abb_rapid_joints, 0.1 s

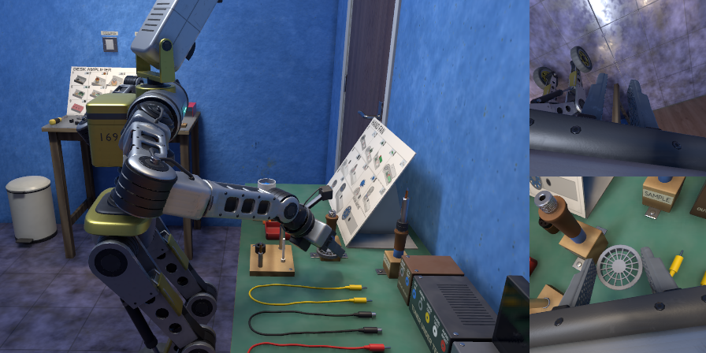R joints 58 85 -80 117 -104 24 0, 457 -297 74, 62 41 -67, 55 -83 0, 57. L joints -63 9 103 113 -109 115 75, -118 534 113, 0 0 -100, 65 76 0, 27. Torso joints 378. Base. Camera 217 -1203 570, 9 94 -33, 100 -9 2
T_ROB_R: MoveAbsJ [57.5,84.9,-79.8,116.8,-103.5,23.9,0.5], vmax, fine, tool0;
T_ROB_R: g_MoveTo 56.7;
T_ROB_L: MoveAbsJ [-63.4,8.9,103.2,113.4,-109.0,115.2,74.8], vmax, fine, tool0;
T_ROB_L: g_MoveTo 26.7;
Set_torso [377.7];
Set_base [0.0,0.0,0.0];

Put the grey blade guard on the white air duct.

T_ROB_R: MoveAbsJ [61.9,86.7,-74.9,120.6,-96.4,31.9,-1.8], vmax, fine, tool0;
T_ROB_R: g_MoveTo 52.7;
Set_base [-0.1,0.0,0.0];
